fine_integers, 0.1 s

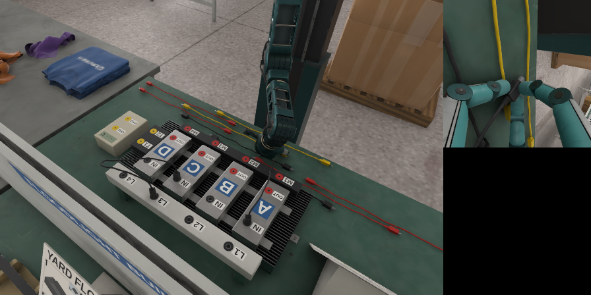R 197 109 23, -70 0 -72, -60 55 58, 13, tips 0 -20 150, 10 6 153, -12 7 151. Base. Camera 890 317 769, -56 -37 -74, -57 82 3
19724,10938,2290,11450,-21332,-4717,1309,0,-1953,14973,996,575,15257,-1169,675,15104,0,0,0

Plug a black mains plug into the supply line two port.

19424,11133,2005,11450,-21318,-4817,0,0,-1603,14910,-175,-137,14576,-270,133,14651,0,0,-2
